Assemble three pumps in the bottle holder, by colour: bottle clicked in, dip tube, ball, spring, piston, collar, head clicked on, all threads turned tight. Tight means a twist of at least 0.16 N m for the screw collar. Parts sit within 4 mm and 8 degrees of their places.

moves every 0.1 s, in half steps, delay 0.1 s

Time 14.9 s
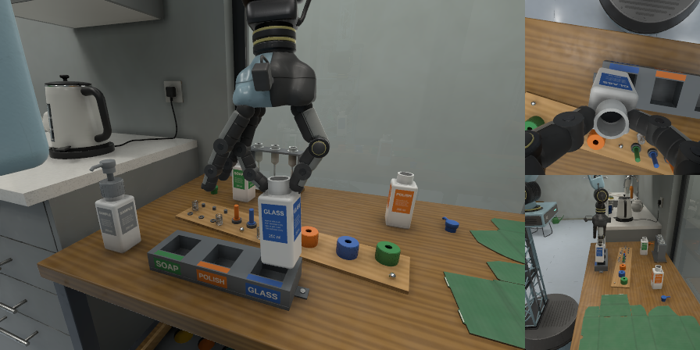C519 R504537348505599490403507524029t500471675i530600674m500523678r470604672e485360317

R485516512t500508498m500486496r500496502e495514523
R497506505500500500500r500494503e501506508
Rt500508498i500499500m500488496r500493503e502502500
hold
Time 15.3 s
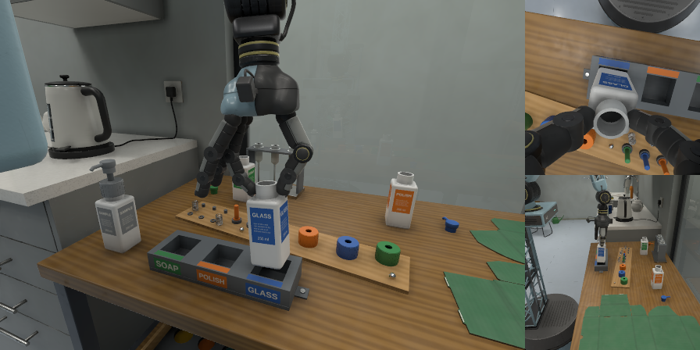C519 R502539350505599489403508523030t500471675i530598675m500524678r470600674e484361320

Rt500508498i500499500r500496502
Ri500497501r500497501
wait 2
R506508497500496502500
R509516495501494504500
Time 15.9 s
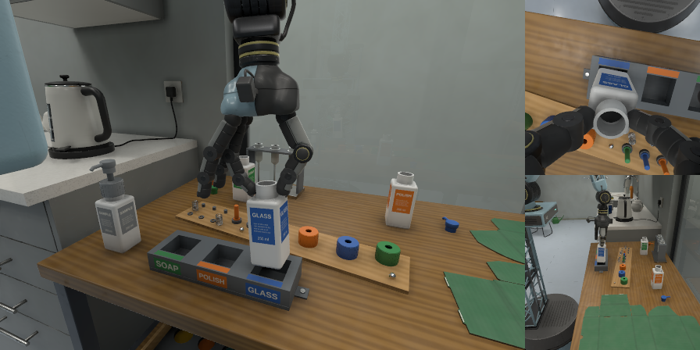C519 R502539350505599489403508523030t500471675i530595676m500524678r470594676e484361320

R508516497
R502510502500498502500
R495504507
R495502507
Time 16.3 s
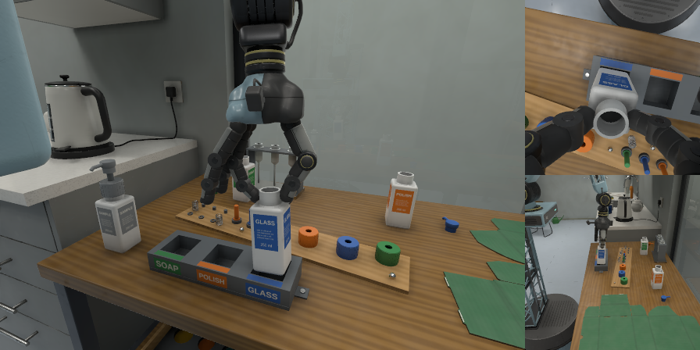C519 R503542350504599489402506521030t500471675i530595676m500524678r470594676e487363321

R497500506
R498502502
R499506496502500502500
R503510492505500503500
